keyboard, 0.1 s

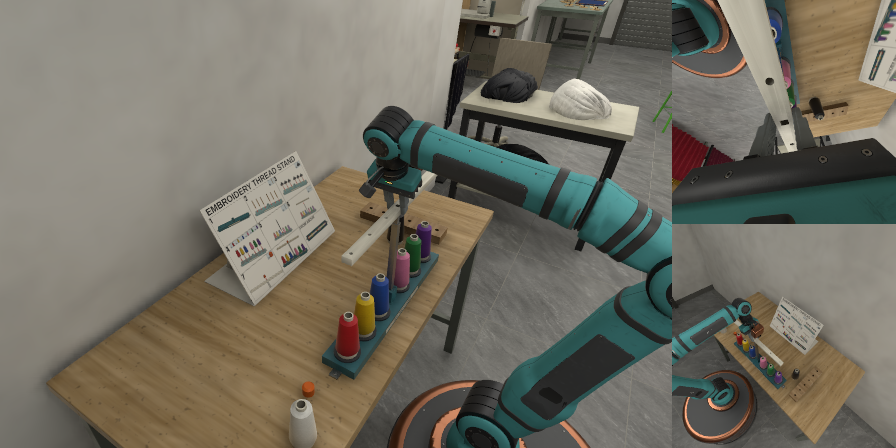R 149 557 884, 18 94 29, -84 0 53, 24. Base. Camera 883, 0 57 82, 100 -1 0

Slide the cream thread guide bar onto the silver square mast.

> f2 x23
